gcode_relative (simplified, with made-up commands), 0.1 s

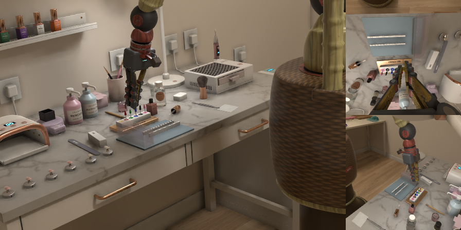R 661 74 105, 24 3 -97, 22 97 8, 6. Camera -447 1439 676, 54 -77 -34, -83 -55 -7

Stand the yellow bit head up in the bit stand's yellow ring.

G91 G1 X6.4 Y1.9 Z-1.3 A0.2 B-4.0 C0.5 S7.4
